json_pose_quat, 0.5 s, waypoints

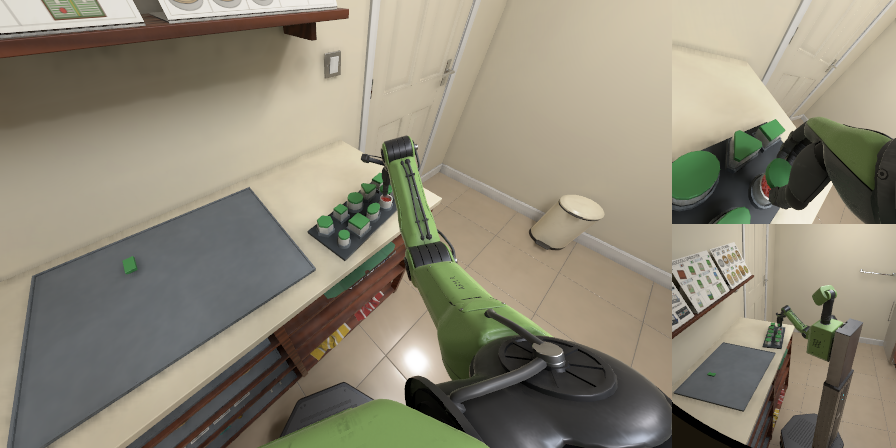R 655 -382 99, 0 0 -100, 79 -61 0, 37, tips 14 18 124, 24 70 125, 6 70 126, -10 43 56. Base. Head -18 48. Camera 125 -25 592, 64 -21 -74, -31 -95 0
{"arm": {"position": [0.655, -0.382, 0.099], "rotation": [0.002, -0.897, -0.443, -0.001], "gripper": 0.037, "thumb": [0.014, 0.018, 0.124], "index": [0.024, 0.070, 0.125], "middle": [0.006, 0.070, 0.126], "ring": [-0.010, 0.043, 0.056]}, "base": [0.000, 0.000, 0.000], "head": [-0.315, 0.839]}

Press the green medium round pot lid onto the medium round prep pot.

{"arm": {"position": [0.656, -0.380, 0.099], "rotation": [0.002, -0.895, -0.447, -0.001], "gripper": 0.022, "thumb": [0.017, 0.043, 0.118], "index": [0.023, 0.058, 0.122], "middle": [0.006, 0.057, 0.122]}, "base": [0.000, 0.000, -0.013], "head": [-0.312, 0.840]}
